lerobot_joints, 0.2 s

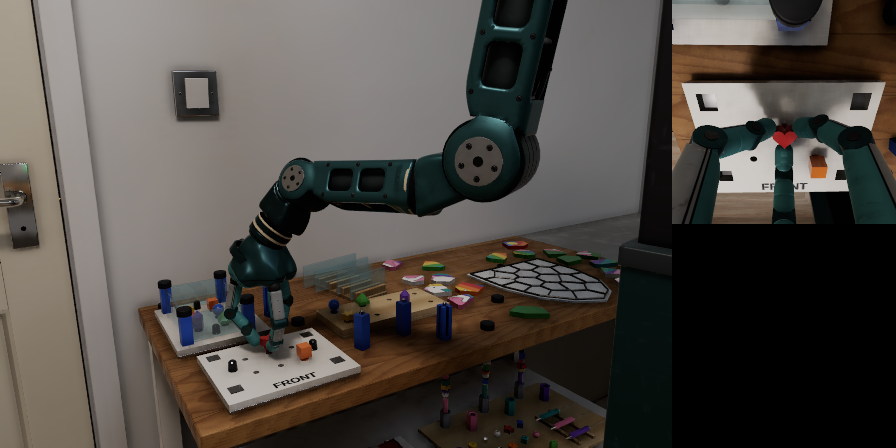R joints -18 2 86 24 -55 139, 415 148 42, 1 -1 -100, -63 -77 0, 20, tips 0 -18 152, 16 9 152, -16 9 152. Torso joints 806. Base. Camera -234 516 381, 77 -60 -22, -62 -78 -3
{"j1.pos": -18.3, "j2.pos": 1.7, "j3.pos": 85.7, "j4.pos": 24.4, "j5.pos": -54.7, "j6.pos": 138.9, "grip.pos": 13, "thumb_x.pos": 0.0, "thumb_y.pos": -17.7, "thumb_z.pos": 151.6, "index_x.pos": 16.0, "index_y.pos": 9.3, "index_z.pos": 151.9, "middle_x.pos": -15.7, "middle_y.pos": 9.1, "middle_z.pos": 152.0, "t1.pos": 805.9, "forward.pos": 0.0, "left.pos": 0.0, "turn_left.pos": 0.0}

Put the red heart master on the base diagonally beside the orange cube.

{"j1.pos": -18.3, "j2.pos": 1.9, "j3.pos": 84.1, "j4.pos": 24.8, "j5.pos": -53.4, "j6.pos": 138.3, "grip.pos": 3, "thumb_x.pos": 0.0, "thumb_y.pos": -10.6, "thumb_z.pos": 148.7, "index_x.pos": 5.8, "index_y.pos": 3.7, "index_z.pos": 146.9, "middle_x.pos": -5.4, "middle_y.pos": 3.5, "middle_z.pos": 146.9, "t1.pos": 805.9, "forward.pos": 0.0, "left.pos": 0.0, "turn_left.pos": 0.0}
